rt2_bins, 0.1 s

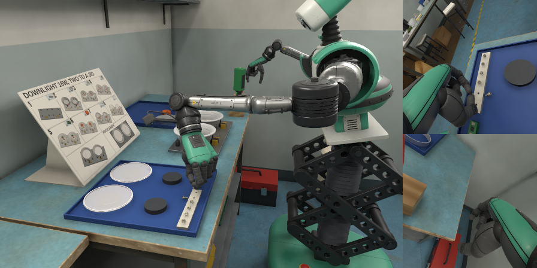R 383 -518 899, 1 -1 -100, 99 -17 1, 35, tips 15 13 125, 15 81 125, 6 43 74, -10 40 66, -22 39 59. L 443 522 820, 0 0 -100, 63 -77 -1, 0, tips 18 -36 107, 19 -54 108, 7 -45 64, -10 -41 58, -22 -41 52. Base. Camera 263 1178 1229, 22 -91 -36, -97 -24 0

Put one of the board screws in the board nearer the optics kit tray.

0 128 128 128 128 128 128 162 128 128 128 128 128 128 128 128 128 128 128 128 128 128 128 131 122 130 128 127 125 255 128 128 128 128 128 128 128 128 128 128 128 128 128 128 128 128 128 128
